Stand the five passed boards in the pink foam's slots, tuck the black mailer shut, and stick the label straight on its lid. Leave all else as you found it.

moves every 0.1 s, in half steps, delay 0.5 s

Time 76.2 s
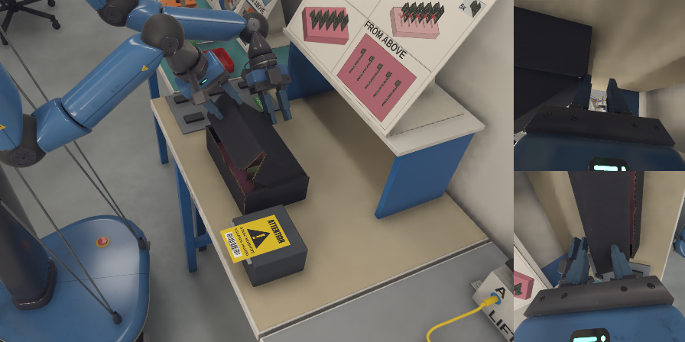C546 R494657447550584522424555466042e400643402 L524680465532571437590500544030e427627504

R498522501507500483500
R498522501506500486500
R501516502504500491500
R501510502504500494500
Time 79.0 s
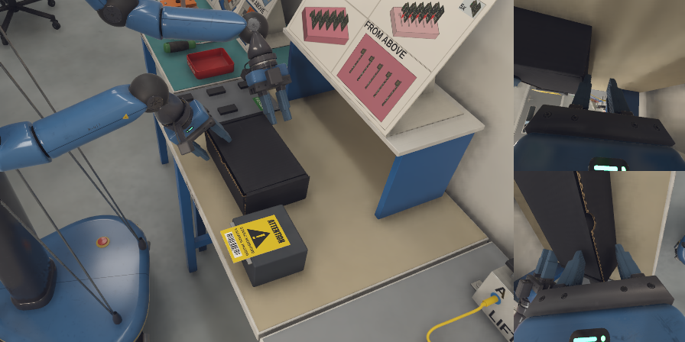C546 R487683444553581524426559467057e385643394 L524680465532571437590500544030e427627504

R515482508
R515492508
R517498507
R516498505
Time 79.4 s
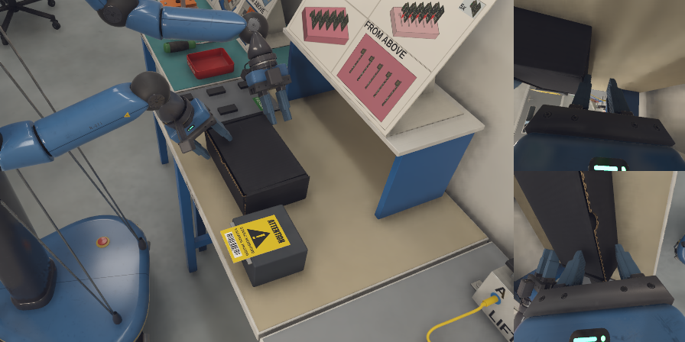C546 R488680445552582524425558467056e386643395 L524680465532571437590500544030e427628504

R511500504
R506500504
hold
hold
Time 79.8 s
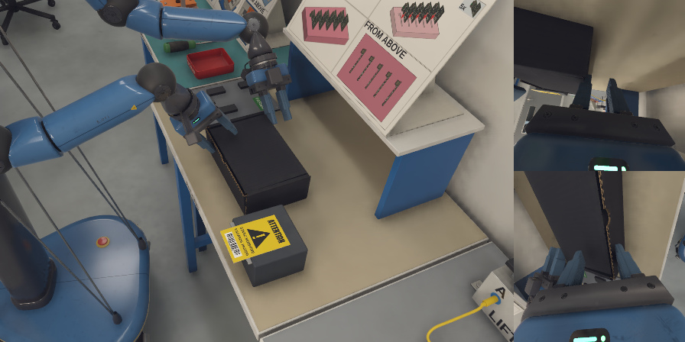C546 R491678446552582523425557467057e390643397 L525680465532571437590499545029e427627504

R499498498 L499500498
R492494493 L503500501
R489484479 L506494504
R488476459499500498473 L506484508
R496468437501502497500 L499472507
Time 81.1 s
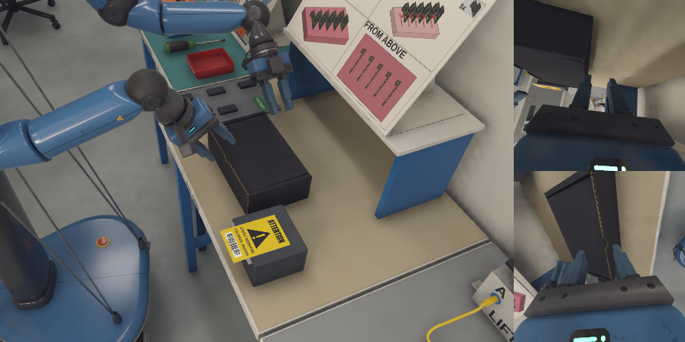C546 R490669425555580524427560468034e381643396 L524672466532572438589499545030e424629504

R503512407501502493500 L484494490501498502500
R505520408502502495500 L493498495
R504528411501502497500
R507532420501502497500
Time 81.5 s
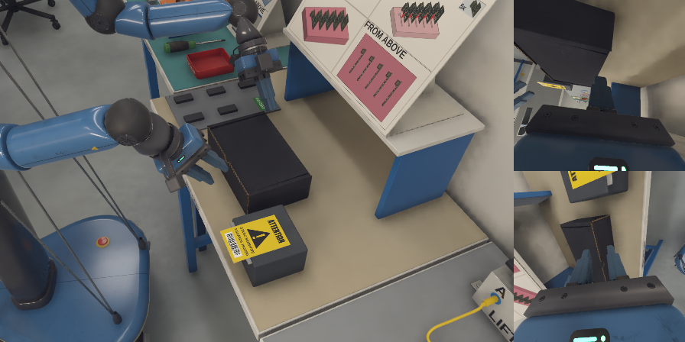C546 R489667404560575526430566471029e377642401 L516668462533574441588499548000e417633501

R507530434501502497500
R505524457499502498500
R503518479
R501510493
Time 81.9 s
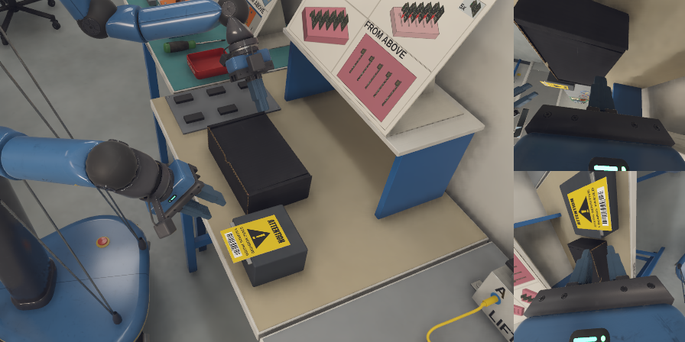C546 R490670383564572527433570473029e383643403 L513668460533575442587500550000e415634501

hold
hold
hold
R506498504
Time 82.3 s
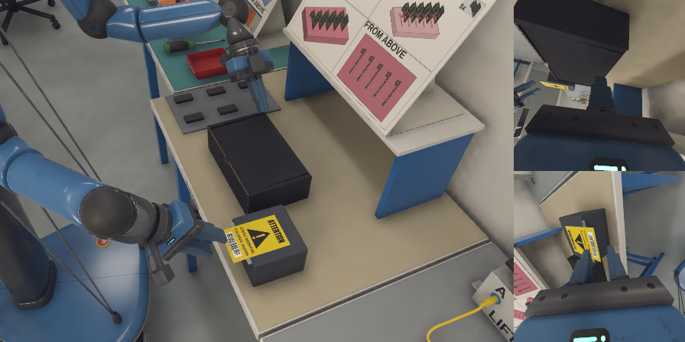C546 R491676371566571527435571474029e388643401 L513668459533575442587500550000e415634501

R512496505
R515496508
R519496511
R523496511
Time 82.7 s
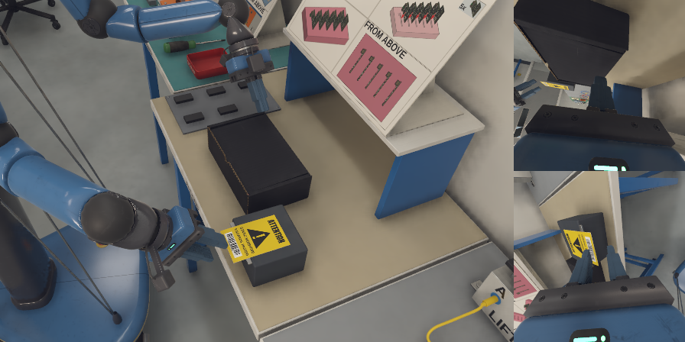C546 R491677370566571526434571474029e388643401 L513668460533575442587500550000e415634501

R522498509500498500500
R516500505
R511500504
R505498502
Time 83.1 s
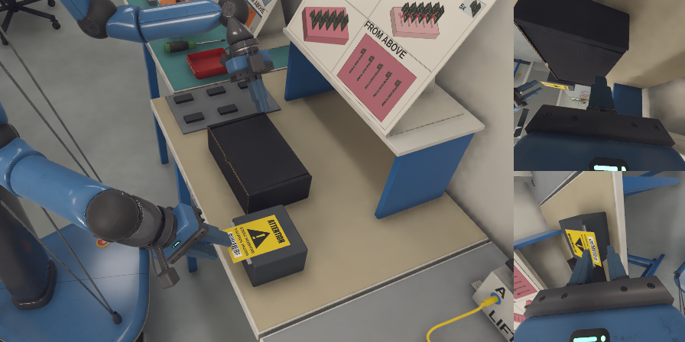C546 R494676372566571526434571474029e389643400 L513668460533575442587500550000e415634501

R501498502
hold
R501500502500500500470
hold
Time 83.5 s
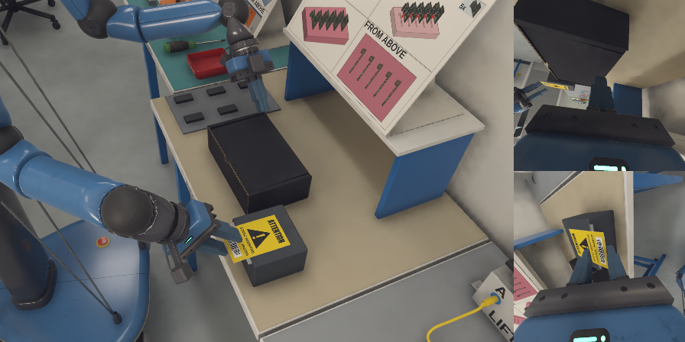C546 R498676373565571527434571473030e392643398 L513668460533575442587500550000e415634501

hold
hold
hold
hold
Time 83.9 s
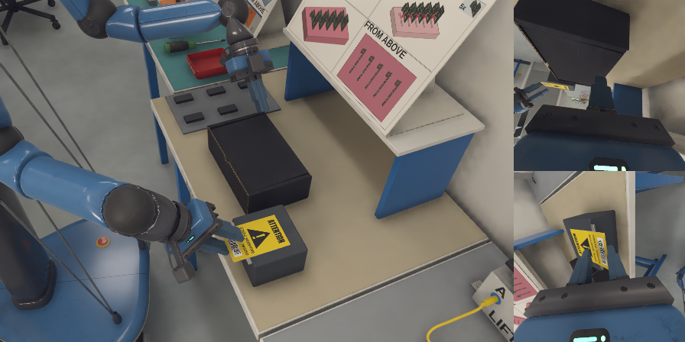C546 R499676373565571527434571473030e392643398 L513668459533575442587500550000e415634501

hold
hold
R500506500
R501500502
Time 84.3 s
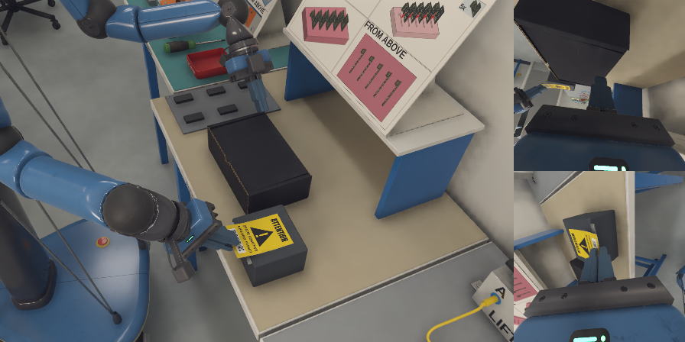C546 R499675374566571527435571473001e392643398 L513667460533575442587500550000e415634501

R503494501
R505482502
R506472504
R506466504
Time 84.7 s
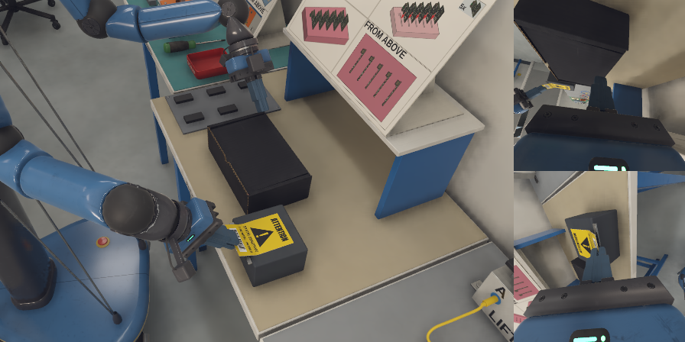C546 R499675374566570527435571474002e392643398 L513668460533575442587500550000e415634501

R509464504
R512462505
R514460506
R513458509
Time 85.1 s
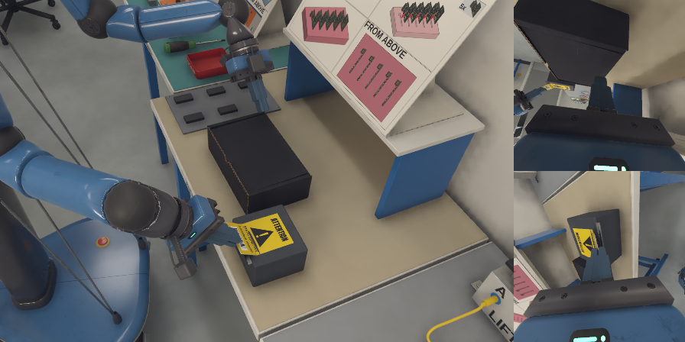C546 R500672374566570527435571473000e393643397 L513668460533575442587500550000e415634501

R513456516
R507462537
R504472556501498497500
R501486578
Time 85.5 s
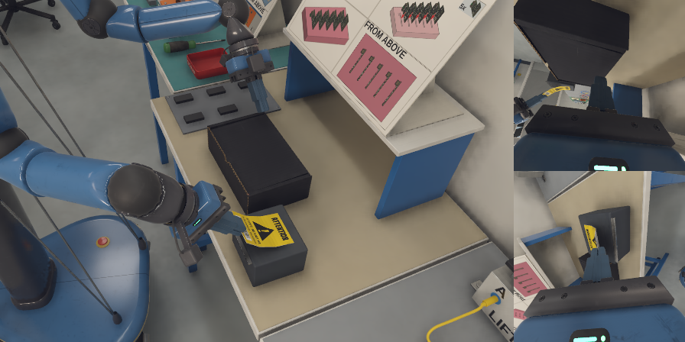C546 R502664375565571527434571473000e396643395 L513668459533575442587500550000e415634501

R498496595502496499500
R499498601
R500500603501496497500
R502502602
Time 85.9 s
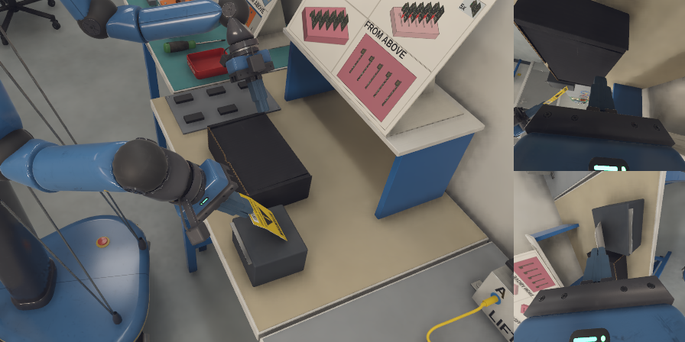C546 R505655381565571527434571473000e397643396 L513668459533575442587500550000e415634501

R500502598502496499500
R499504592
R499508583501498497500
R500512572
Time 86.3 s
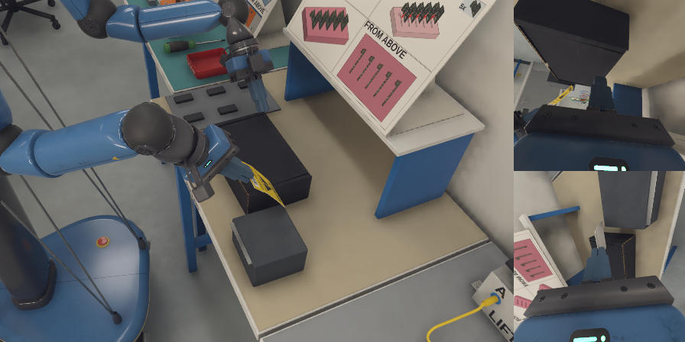C546 R505654402565570529436571472000e393643398 L513668460533575442587500550000e415634501

R500516558
R501512542
R500508527
R499504512
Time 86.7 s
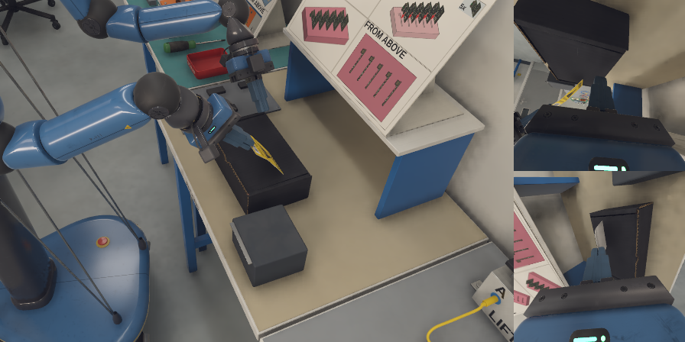C546 R505655424566569530437572471000e392643398 L513668460533575442587500550000e415634501

R499500503
hold
hold
R497506499
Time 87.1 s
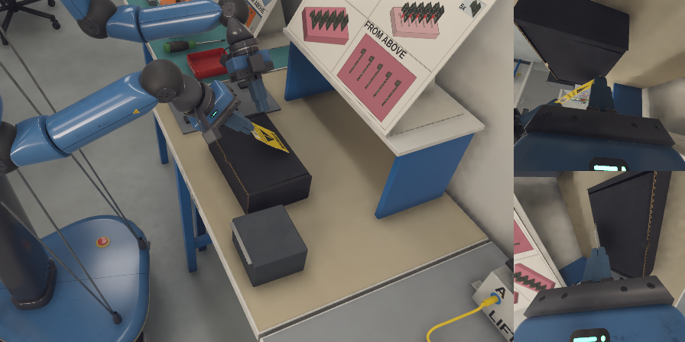C546 R505658435566569530438573471000e393643398 L513668460533575442587500550000e415634501

R494512496 L502500499
R488518495501498502500 L505502488
R485524492 L511506477500502500500
R484528490500500500500 L515510463500504500500
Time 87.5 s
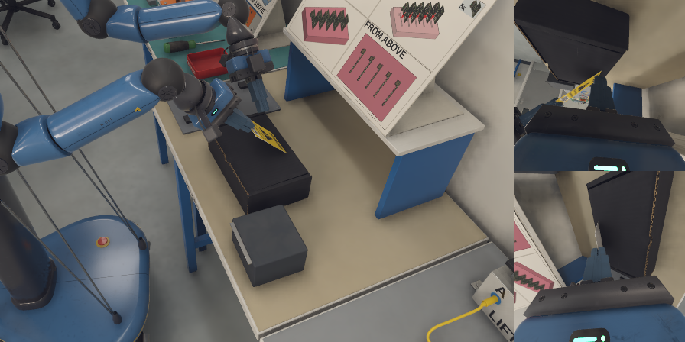C546 R505658436566569531438573471000e393643398 L513668460533575442587500550000e415634501

R485530492 L521512453500504500500
R486532494 L523514453500504500500
R488532495 L521514458499504498500
R491532496 L514516466
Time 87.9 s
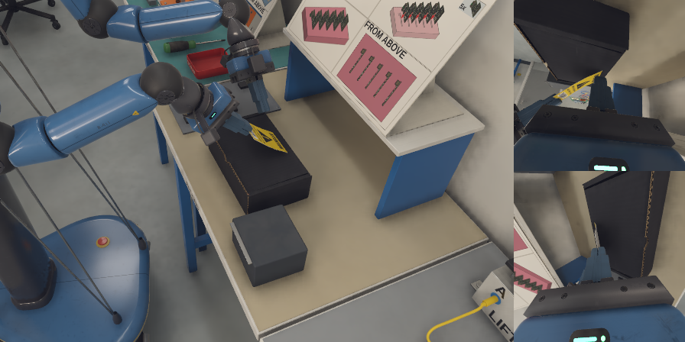C546 R503662435565569531438572471000e390643397 L514668458533575442587500549000e416633500

R492530497 L511516477500502500500
R492526497 L507516483
R495520498 L505516488
R498514501 L504510494
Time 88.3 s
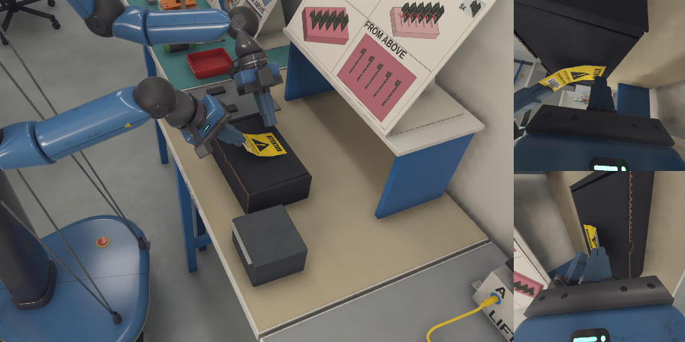C546 R500669434565569531438572471000e385643396 L519671448531574441589500546000e423630496

R500508500501500502515 L503506496
R501504502501500502509
R503502501
hold
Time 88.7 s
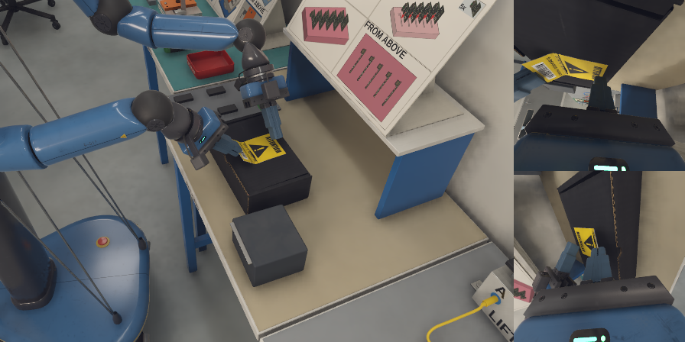C546 R498674433566568531438573471001e382643395 L521675443530574440589500545000e425628494

hold
hold
R500498500
hold
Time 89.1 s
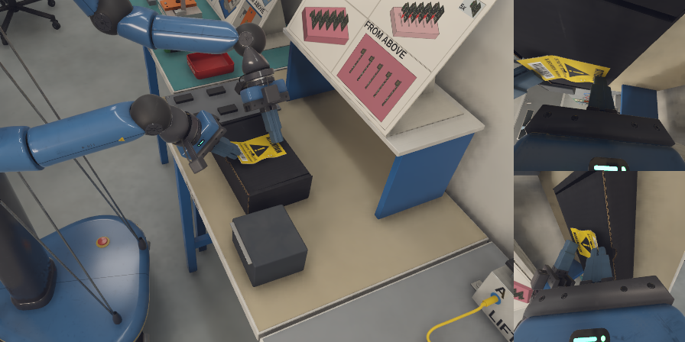C546 R498675433566568531438573471001e382643395 L521676442531574440589500545000e426627494

R500498500
R497496499
R494496496
R487496493
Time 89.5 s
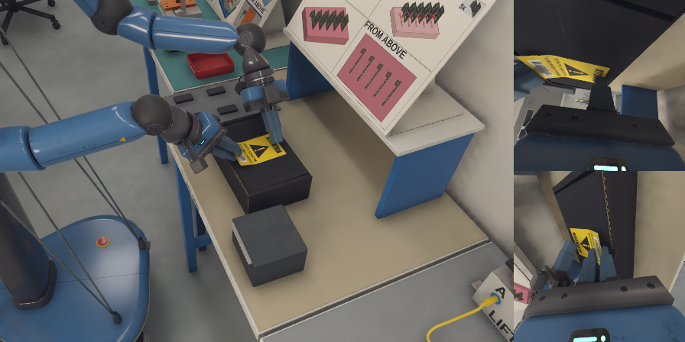C546 R498676433566569531438573471010e382643395 L521676442531574440589500545000e426628494

R487496493500500500490
R499492498501500497500
R516492505502500495500
R536496513503500492500
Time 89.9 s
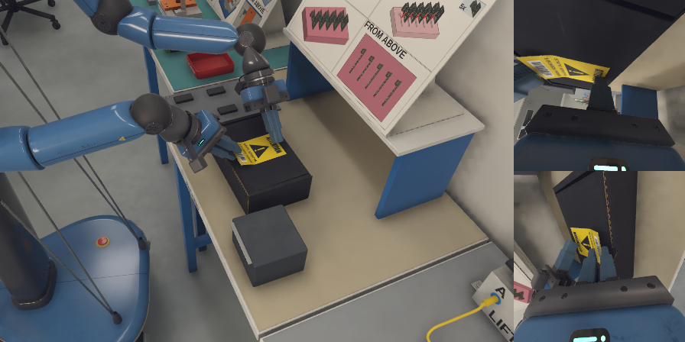C546 R497675433566569531438573471010e381643395 L521676442530574440589500545000e426628494

R552500519505500488500
R555502521507500487500
R553504521505500488500
R542508517504500491500
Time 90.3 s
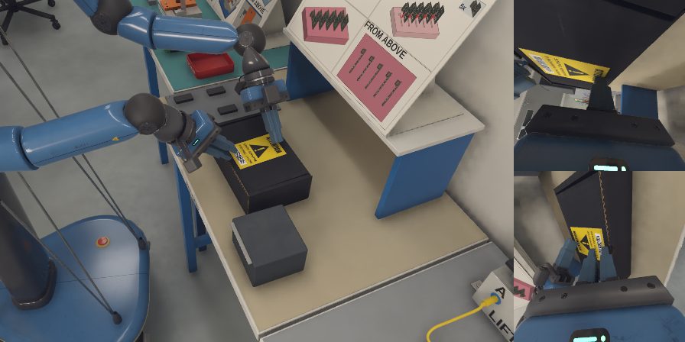C546 R496673432567568532439574471008e380642395 L521676442531574440589500545000e426628494

R531514513
R520514508501500497500
R513510504
R505508502
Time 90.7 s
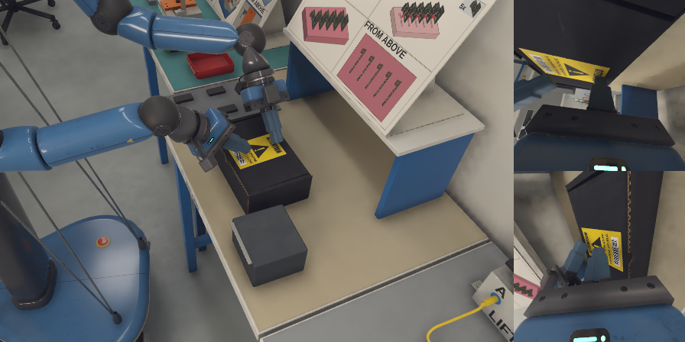C546 R507673436572560534445580474000e388643397 L521676442530574440589500545000e426628494

hold
hold
hold
hold
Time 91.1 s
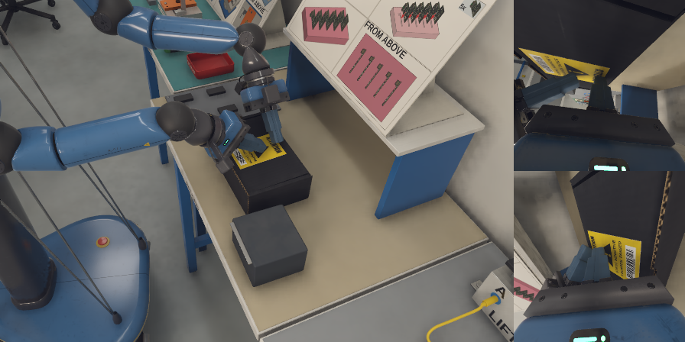C546 R513676439574557535448582476000e393643398 L521676442530574440589500545000e426628494

R496504497
R490504494
R479504490
R471504487
R468504485
R467504483
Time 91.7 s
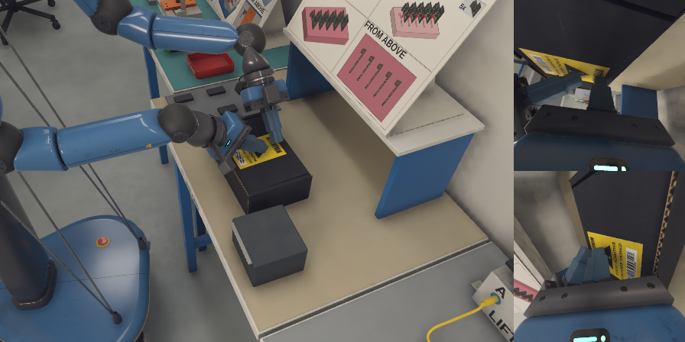C546 R513676439574557535449582476000e392643398 L521676442531574440589500545000e426628494

R469504482
R470504484
R471504487
R477504489
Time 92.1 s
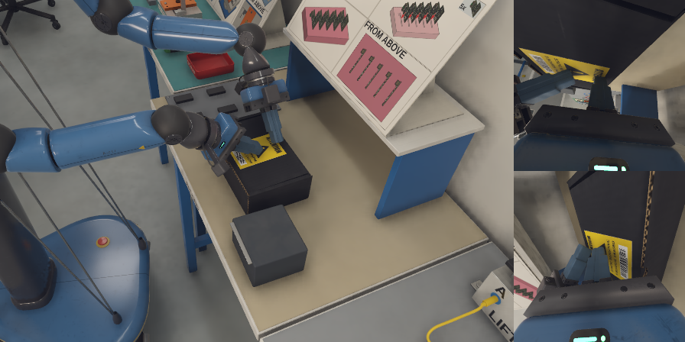C546 R509676437574557535449582476000e387643397 L521676442530574440589500545000e426628494

R485504492 L497504499
L488506495
L477506489
R499504498 L465506484
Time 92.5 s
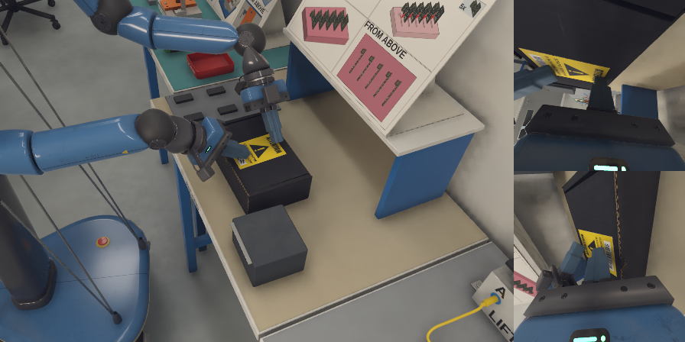C546 R502677434574557535448582476000e380642395 L521676442531574440589500545000e426628494

L464506482
L470506486
L481506489
hold
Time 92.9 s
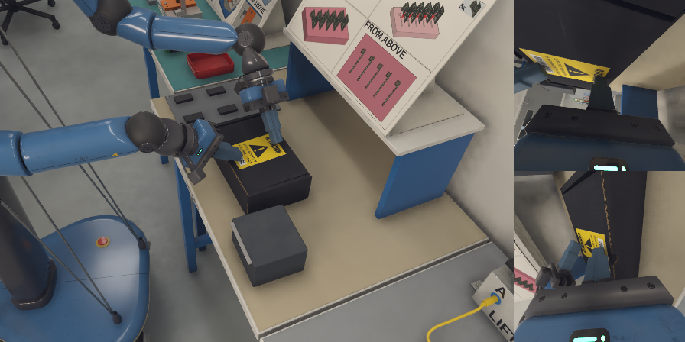C546 R500677433574557535449582476000e378642395 L520676442531574440589499545000e423629494

hold
hold
R502496499 L497496499
R500486496499500503540 L493484504500498500540
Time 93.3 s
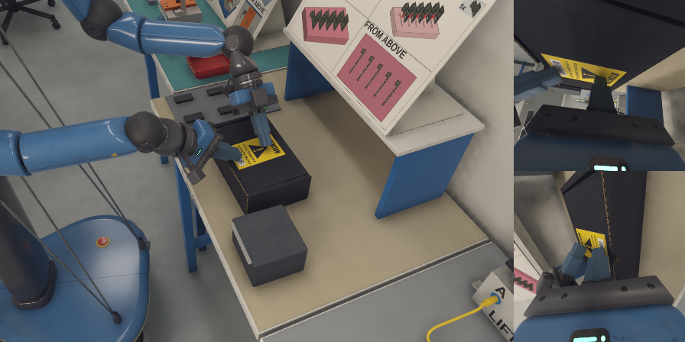C546 R499677433574557535449582476000e378642395 L514676439531574441589499546000e418632494

R498472483500500500540 L483470515499490498540
R497464468500500500540 L469464527496482497540
R492462448500500500540 L451466540496474496540
R488464432500500500540 L440470550495468494540
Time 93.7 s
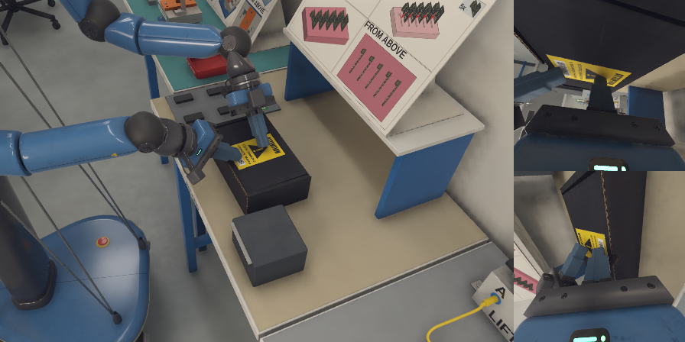C546 R499677433574557535448582476000e378642395 L513676439530574440589500545000e418632494

R489468425500500500527 L436472555492466493530
R491470424 L435472557492466493500
R492472426 L436472559492464493500
R492474430 L437474558493464495500
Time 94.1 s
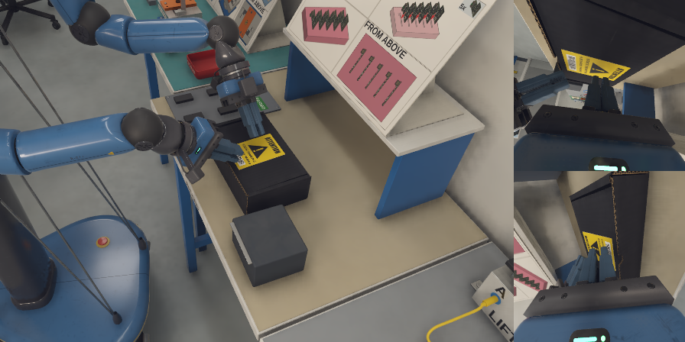C546 R499670425574558535448582476023e376642396 L507669444540572444582499557020e406638497

R494480447 L438476555495466494500
R496488466 L443476551495468494500
R499494485 L455482540496476496500
R500498496 L472488525496486497500
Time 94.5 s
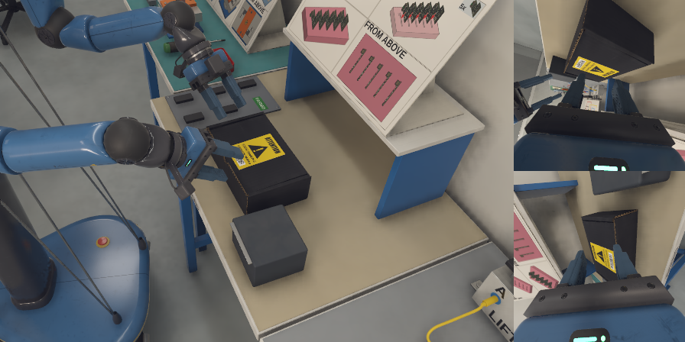C546 R496663409574557536448582476050e375642401 L492662457557567453564499576050e383643503

L488496513499492498500
R502502499
L502500499500500500500
hold
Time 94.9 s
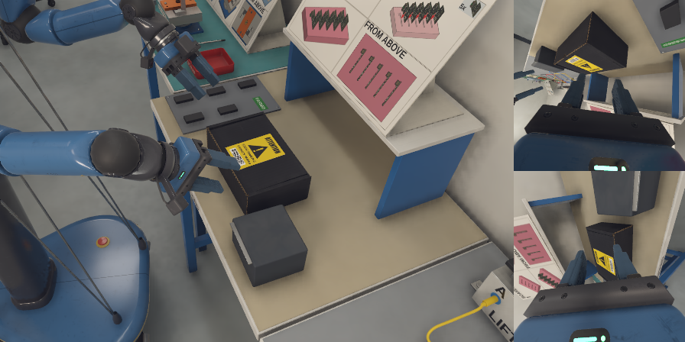C546 R495660400574557536448582476050e377642402 L479657468569563465545500589050e364642507

hold
L498500501
hold
hold
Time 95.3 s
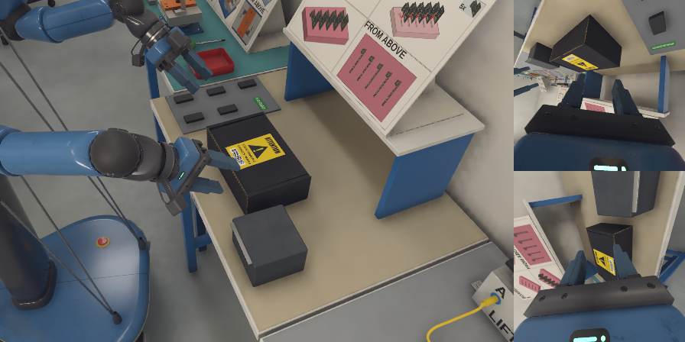C546 R495660400574558535448582476050e377642402 L478657469571562467542500591050e362642508

hold
hold
hold
hold
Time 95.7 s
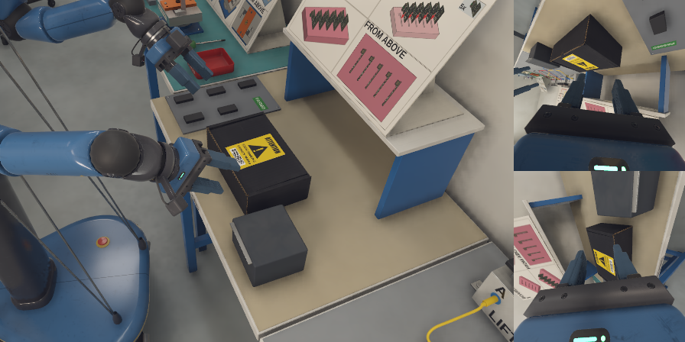C546 R495660400574558535448582476050e377642402 L478657469571562467542500591050e362642508

hold
hold
hold
hold
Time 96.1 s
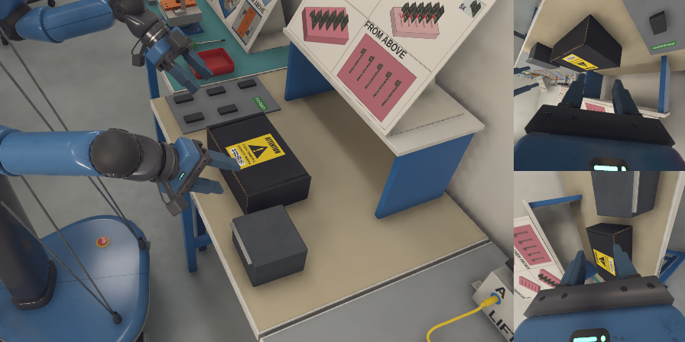C546 R495660400574558535448582476050e377642402 L478657469571562467542500591050e362642508

hold
hold
hold
hold
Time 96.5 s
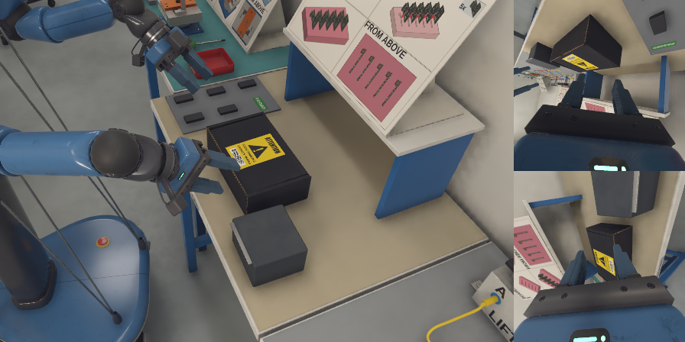C546 R495660400574558535448582476050e377642402 L478657469571562467542500591050e362642508

done
